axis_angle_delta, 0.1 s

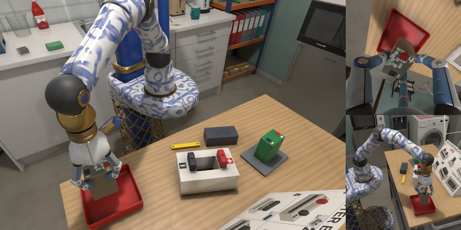R 334 -473 149, 1 -1 -100, 94 -33 2, 51, tips 0 -39 148, 23 18 145, -28 17 146. Camera 686 -561 623, -52 54 -66, 72 69 0

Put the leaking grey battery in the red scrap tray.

position: 0.0 0.3 -0.8; rotation: -0.60 0.80 0.01 0.5; gripper: 3.6; thumb: 0.0 2.9 -1.0; index: -0.4 -1.9 -0.5; middle: 0.2 -1.7 -0.3
